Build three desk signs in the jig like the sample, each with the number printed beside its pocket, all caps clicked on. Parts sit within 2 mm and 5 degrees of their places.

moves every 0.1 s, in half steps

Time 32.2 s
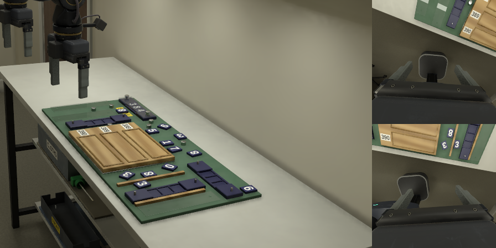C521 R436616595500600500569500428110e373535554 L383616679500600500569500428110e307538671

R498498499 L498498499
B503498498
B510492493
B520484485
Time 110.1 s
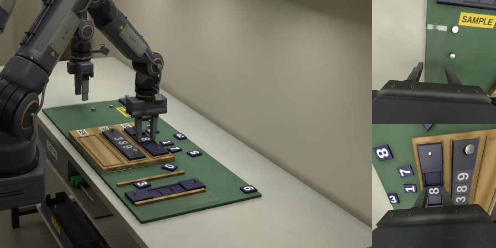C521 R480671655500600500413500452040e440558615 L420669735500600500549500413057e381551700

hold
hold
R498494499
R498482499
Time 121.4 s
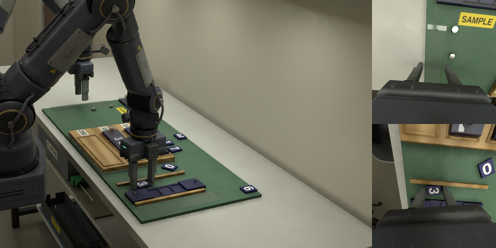C521 R482676594500600500578500563044e463550558 L420669735500600500549500413057e381551700

hold
R498498499500500500460
R498500499500500500460
R500500500500500500460
hold
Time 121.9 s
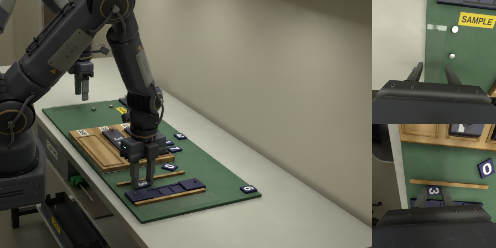C521 R482676594500600500578500563035e464551558 L420668735500600500549500413057e381551700

R499498497502500501490
R499498497502500501490
R498498499500500500490
hold
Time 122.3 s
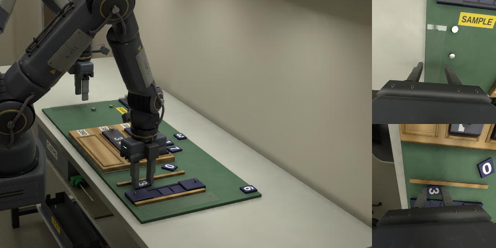C521 R482676594500600500578500563035e464551558 L420668735500600500549500413057e382551700

hold
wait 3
R499486497
R499472502
R497458517500502500500
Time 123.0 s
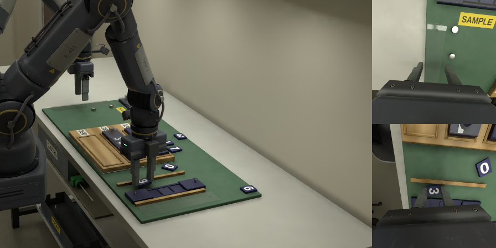C521 R482673594500600500578500563035e462549557 L420668735500600500549500413057e382551700

R496452537500504500500
R493456562500506500500
R490466584500506500500
R490476597500506500500
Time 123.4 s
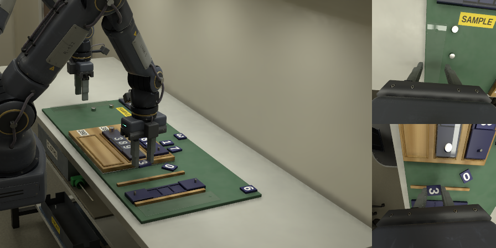C521 R481665606500600500580500560035e459547560 L420668735500600500549500413057e382551700

R489484602500506500500
R489490602502506501500
R489494602502506501500
R489498602501506498500
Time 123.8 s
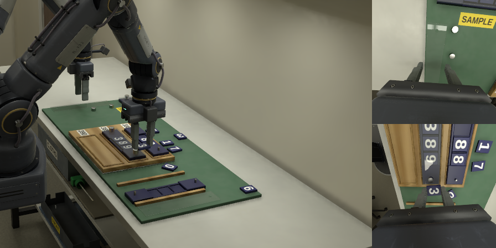C521 R479663627499600500583501556035e462550573 L420669735500600500549500413057e382551700

R489500602501506498500
R490504600501506498500
R489506602502506501500
R490508593502506501500
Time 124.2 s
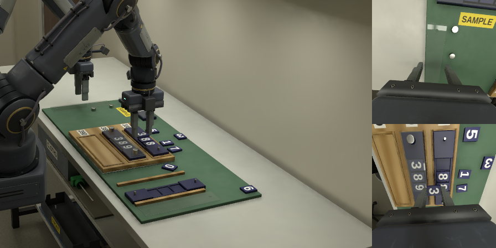C521 R477664649500600500585500553035e462556589 L420669735500600500549500413057e381551700

R491508578501506498500
R494510561501506498500
R496512541
R497508517502502501500
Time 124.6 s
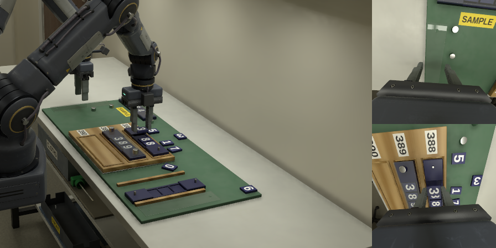C521 R476666662500600500587500549035e462562600 L420669735500600500549500413057e381551700

hold
hold
hold
R501498498
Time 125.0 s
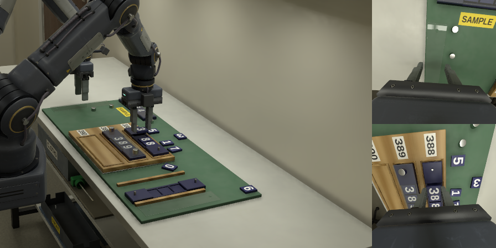C521 R476666663500600500587500549035e462562600 L420669735500600500549500413057e381551700

R501504498
R499514497500502500500
R500518496
R500516496
